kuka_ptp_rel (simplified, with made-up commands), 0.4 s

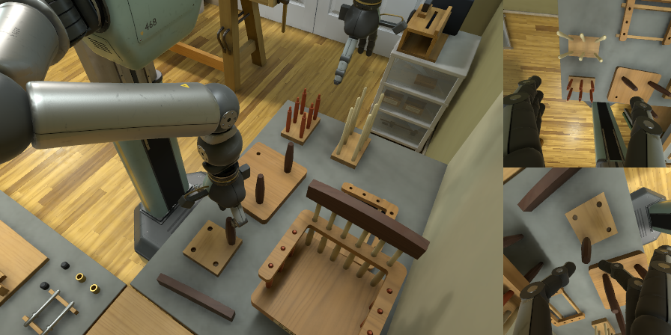R joints 110 45 -124 121 -66 2 5, 444 -228 164, 1 0 -100, -93 37 0, 33, tips 0 -27 145, 23 98 133, 0 25 147, -23 103 129. L joints 130 37 -126 109 -71 26 -114, 512 226 317, 0 0 -100, 0 -100 0, 126, tips 0 76 145, 23 -74 147, 0 -74 147, -23 -74 147. Torso joints 811. Base. Camera 694 -522 823, -33 52 -79, 84 54 0

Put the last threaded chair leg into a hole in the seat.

R: PTP_REL {A1 -3.30, A2 -0.59, A3 -0.81, A4 -1.83, A5 1.88, A6 -2.63, A7 -0.77}
R: GRIP(33.3)
R: SET_index({index_x 0.0, index_y 2.5, index_z -1.6})
